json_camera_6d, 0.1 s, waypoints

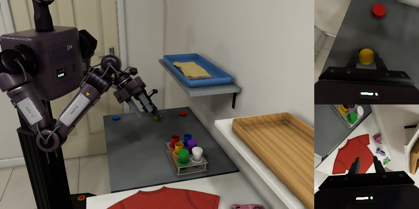R -47 26 971, 56 82 15, 75 -42 -51, 40. L 2 71 1703, 51 65 56, 43 37 -82, 48. Base. Camera 797, -1 -91 -42
{"right": {"position": [-0.047, 0.026, 0.971], "rotation": [0.350, -0.394, 0.850, 0.753, -0.422, -0.506], "gripper": 0.040}, "left": {"position": [0.002, 0.071, 1.703], "rotation": [0.745, -0.661, 0.088, 0.429, 0.374, -0.822], "gripper": 0.048}, "base": [0.000, 0.000, 0.000]}

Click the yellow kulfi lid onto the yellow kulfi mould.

{"right": {"position": [-0.046, 0.026, 0.971], "rotation": [0.349, -0.396, 0.849, 0.757, -0.415, -0.505], "gripper": 0.040}, "left": {"position": [0.006, 0.058, 1.691], "rotation": [0.745, -0.662, 0.081, 0.424, 0.377, -0.823], "gripper": 0.043}, "base": [0.000, 0.000, 0.000]}
